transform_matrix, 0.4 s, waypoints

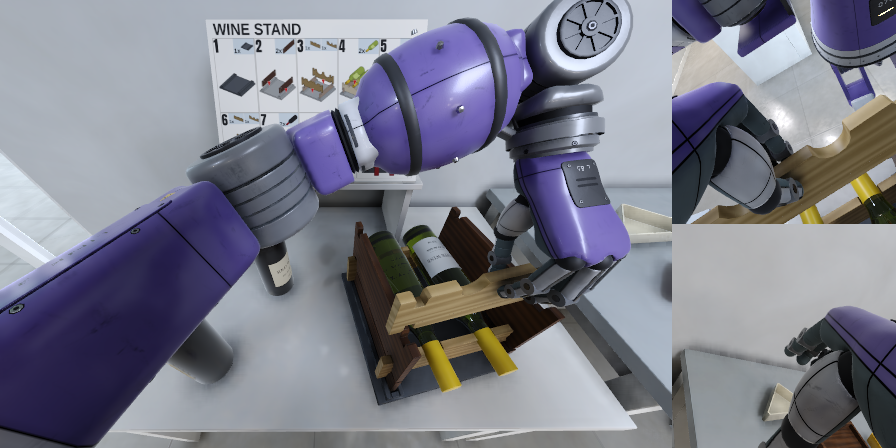R 387 -441 395, 32 -22 -92, 76 -52 39, 96, tips 15 -12 123, 21 106 124, 4 106 125, -13 107 122. L 315 -196 289, 0 0 -100, 98 18 0, 7, tips 15 -34 124, 21 -56 126, 4 -56 125, -13 -55 122. Base. Head 0 43. Camera 171 0 512, 73 0 -68, 0 -100 0
right matrix: 0.563 0.763 0.318 0.387 0.826 -0.519 -0.218 -0.441 -0.001 0.386 -0.923 0.395; gripper: 0.096; thumb: 0.015 -0.012 0.123; index: 0.021 0.106 0.124; middle: 0.004 0.106 0.125; ring: -0.013 0.107 0.122
left matrix: -0.183 0.983 -0.001 0.315 0.983 0.183 0.000 -0.196 0.000 -0.001 -1.000 0.289; gripper: 0.007; thumb: 0.015 -0.034 0.124; index: 0.021 -0.056 0.126; middle: 0.004 -0.056 0.125; ring: -0.013 -0.055 0.122
base: 0.000 0.000 0.000
head: 0.001 0.751

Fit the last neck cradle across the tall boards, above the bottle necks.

right matrix: 0.562 0.763 0.319 0.387 0.827 -0.519 -0.218 -0.441 -0.001 0.386 -0.923 0.395
left matrix: -0.146 0.989 -0.002 0.311 0.989 0.146 -0.003 -0.204 -0.002 -0.002 -1.000 0.280; gripper: 0.000; thumb: 0.016 -0.052 0.118; index: 0.020 -0.044 0.121; middle: 0.004 -0.052 0.123; ring: -0.012 -0.051 0.121
